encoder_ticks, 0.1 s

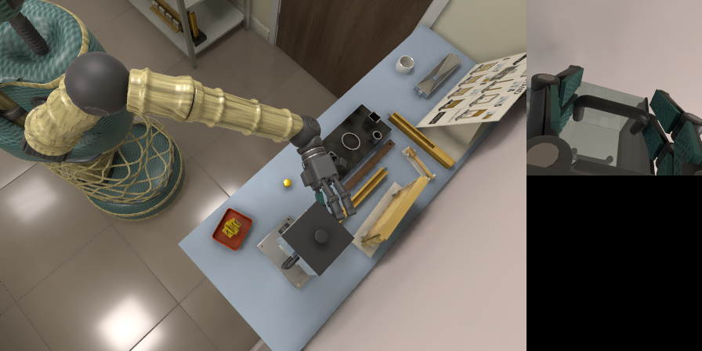R joints 145 6 8 89 -106 -74 -150, 915 -412 298, 43 -90 -8, 6 -6 100, 77. Torso joints 452. Base. Camera 705 -609 1091, 2 33 -94, 99 9 5
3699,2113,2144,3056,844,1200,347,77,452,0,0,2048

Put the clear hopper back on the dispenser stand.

3698,2106,2139,3061,846,1194,345,63,451,0,0,2048
